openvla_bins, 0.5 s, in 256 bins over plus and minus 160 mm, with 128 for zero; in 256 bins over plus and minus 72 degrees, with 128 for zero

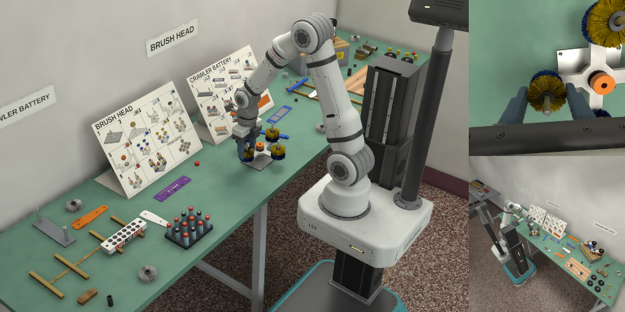R 44 -15 2022, 0 82 58, 63 -45 63, 52. Base. Camera 1239, 0 -82 -58

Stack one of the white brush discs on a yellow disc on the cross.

128 118 121 128 128 128 147 128 128 128
